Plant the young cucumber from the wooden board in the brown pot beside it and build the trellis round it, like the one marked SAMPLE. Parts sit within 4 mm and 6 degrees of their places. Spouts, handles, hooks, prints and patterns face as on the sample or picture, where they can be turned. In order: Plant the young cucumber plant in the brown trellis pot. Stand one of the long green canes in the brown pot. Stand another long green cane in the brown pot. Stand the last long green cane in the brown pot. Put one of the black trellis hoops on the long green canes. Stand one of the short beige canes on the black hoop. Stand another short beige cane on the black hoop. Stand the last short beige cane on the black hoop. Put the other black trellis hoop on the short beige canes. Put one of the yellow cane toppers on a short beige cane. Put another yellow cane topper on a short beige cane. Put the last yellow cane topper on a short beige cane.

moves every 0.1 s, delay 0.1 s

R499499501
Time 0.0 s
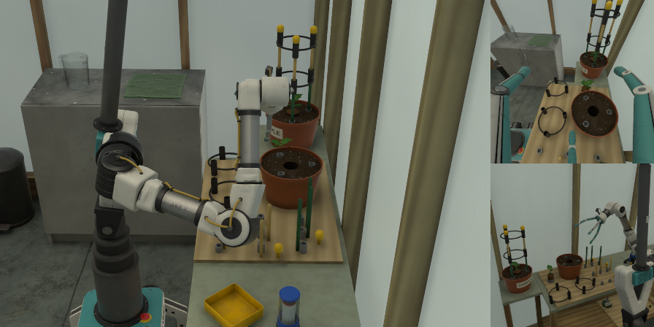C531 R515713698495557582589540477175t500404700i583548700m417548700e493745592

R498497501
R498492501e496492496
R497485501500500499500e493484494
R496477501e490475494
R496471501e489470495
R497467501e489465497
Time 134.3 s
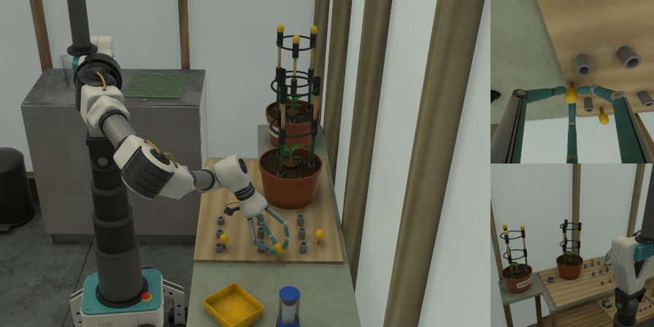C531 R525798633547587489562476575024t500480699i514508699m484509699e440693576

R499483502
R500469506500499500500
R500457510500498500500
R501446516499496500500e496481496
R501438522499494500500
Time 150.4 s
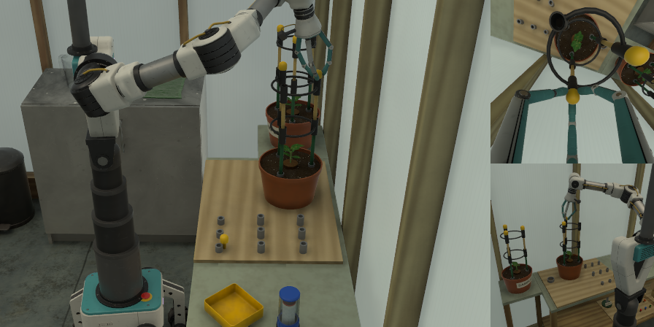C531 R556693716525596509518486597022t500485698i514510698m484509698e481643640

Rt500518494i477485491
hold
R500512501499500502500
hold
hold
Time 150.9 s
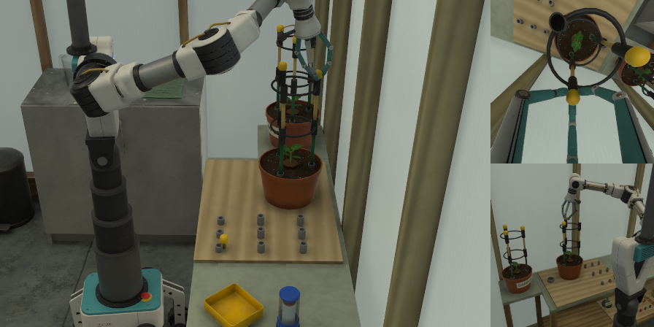C531 R556694716525596510518486597021t500486698i513511698m483510698e481643640

R500508501t500513496i483488494m519489494
R500505501t500504498i494496498m506496498
R500502501t500499500i501500500m499500500
R500499501t500499500i501500500m499500500
Rt500498500i501500500m499501500
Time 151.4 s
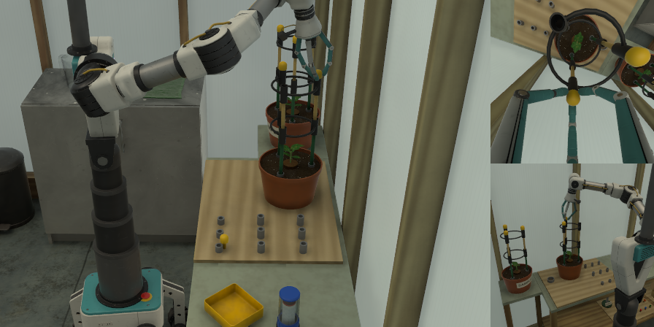C531 R556694716524597509518486597025t500485698i514512698m481511699e481643641

R498495501t500498500i502501500m499501500
R497490501t500493500i505502500m495503500
R496484500t500486501i512505500m490505500
R494477496i510503501m492504500
R491474491t500493501i507502501m496502500
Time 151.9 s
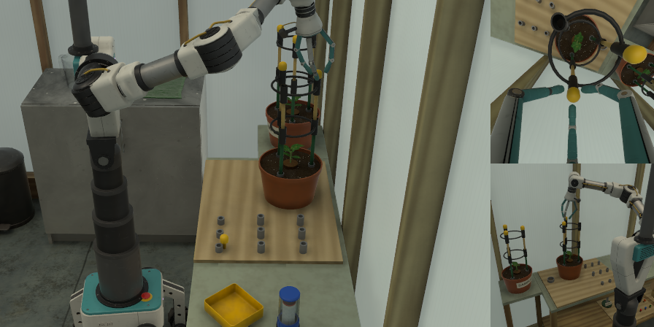C531 R556691716524597509518486597045t500472698i524516698m474515699e481643641

R487477482500501500500t500497501
R484484474e490493474
R482492467500502501500e489496467
R480499463500503502500
R476506458500505503500
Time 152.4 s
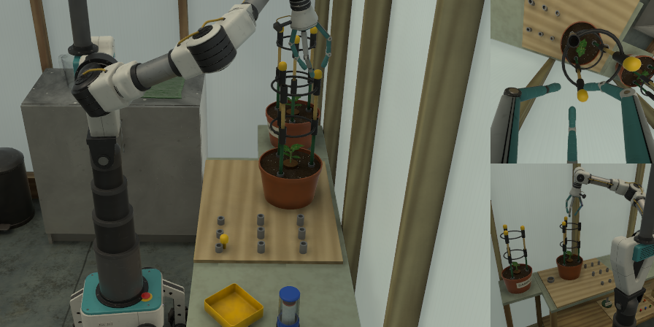C531 R551685707524597509520486597052t500468699i528516699m472516699e477639634

R472513453499506503500
R468522451499507504500
R465529451499507504500e479515448
R465536455499507504500
R465541459499507504500
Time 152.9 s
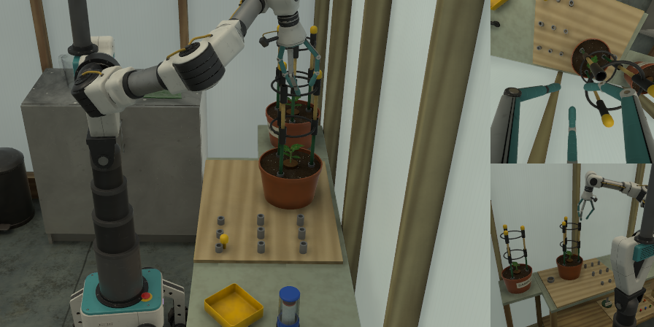C531 R539692688520598506528488595052t500468699i528516699m472516699e470643615

R465547463499508505500
R466550467499508505500
R467553470499508505500e480526463
R467554472500507504500e480527466
R467555474500507504500e479526468
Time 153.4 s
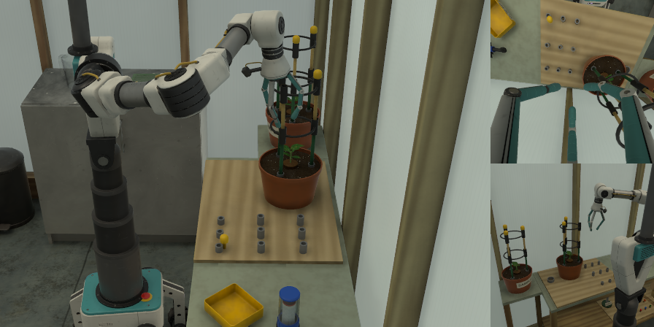C531 R526712673515599504539490591052t500468699i528516699m472516699e462652598

R467556475500508504500
R467557477499508505500
R468557478499508505500
R468558479499507504500
R468558479499507504500
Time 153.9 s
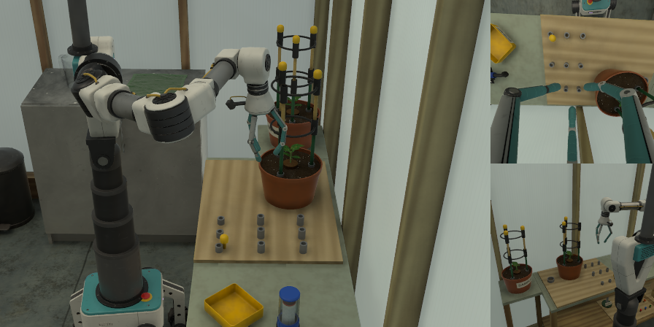C531 R513735663510599502549493587052t500468699i528516699m472516699e454662587

R467558479499508504500e479526480
R467557480500508504500e477525480
R467557480500508504500e477523482
R467557480500507504500
R467557479499507504500
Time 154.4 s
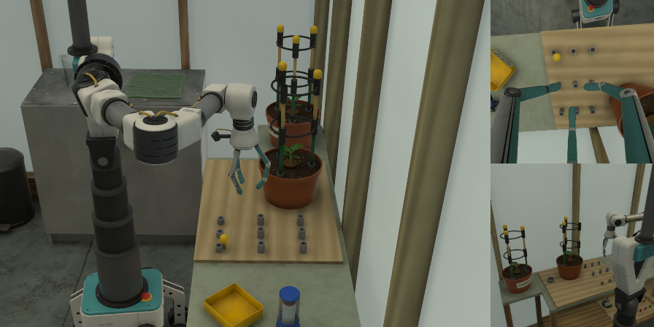C531 R500759654504600501559497581052t500468699i528516699m472516699e446673580

R467556479499507503500
R468552480500506502500
R471545482500504502500
R476535486
R483525490500502501500
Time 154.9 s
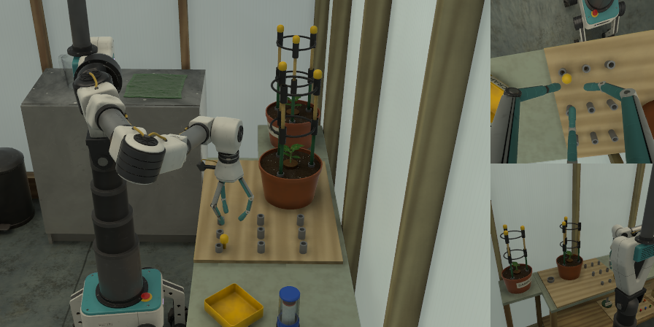C531 R487780646500600500565500576052t500468699i528516699m472516699e437682574

R489515494
hold
hold
hold
hold
R499504501t500502500i498498500m502499500
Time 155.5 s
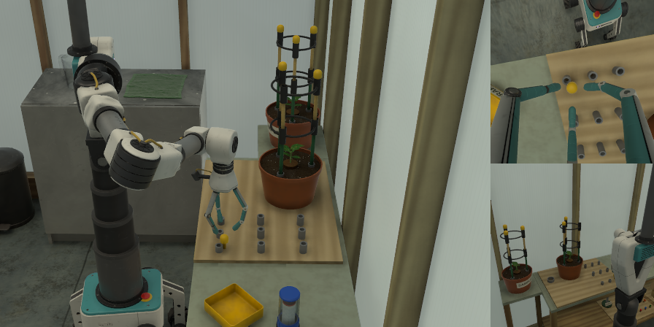C531 R484786644500600500566500575052t500468699i528516699m472516699e434685573

R499511501t500505500i496497500m503498500
R499520501m503498500
R499526501t500505500i496498500m503498500
R499526501499499499500t500505500i496498500m503498500e507506504
R499522501t500505500i496498500m503498500e506503503
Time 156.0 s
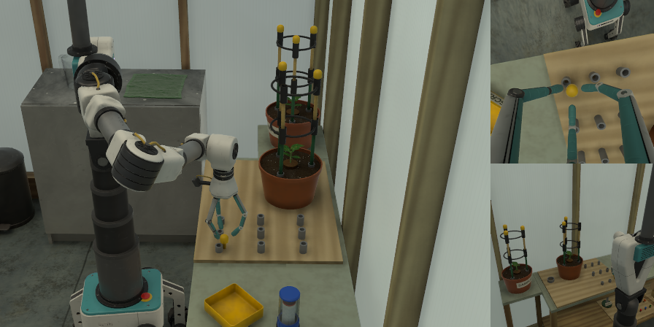C531 R484792644499600500566500575041t500474699i523513699m476514699e435686573

Rt500504500i496498500m503498500
R499506501t500504500i496498500m503498500
Rt500504500i496498500m503498500
Rt500504500i496498500m503498500
Rt500504500i496498500m503498500
